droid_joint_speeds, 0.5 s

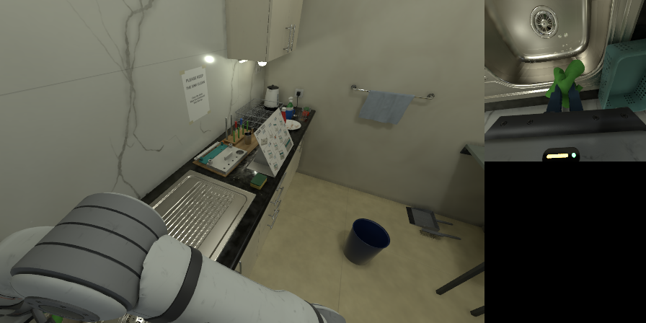R joints -79 39 92 -15 32 36, 218 636 1025, 20 27 -94, -81 59 0, 11. Torso joints 589. Base. Camera 10 143 1634, 79 -6 -60, -8 -100 0

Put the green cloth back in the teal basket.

[-0.20, 0.42, -0.93, 0.05, 0.49, -0.02, 0.95, 0.000, 0.000, 0.000, 0.000]
